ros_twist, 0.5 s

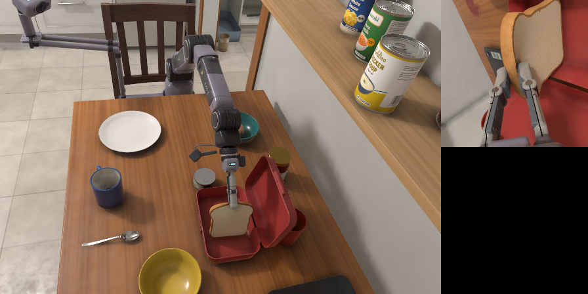R 699 18 131, 77 -4 -64, -64 4 -77, 9. Camera 1109 -189 779, -65 25 -72, 24 96 11

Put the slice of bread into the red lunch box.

twist: {linear: {x: -0.043, y: 0.002, z: -0.107}, angular: {x: 0.01, y: 0.17, z: 0.00}}
gripper: {position: 0.009}
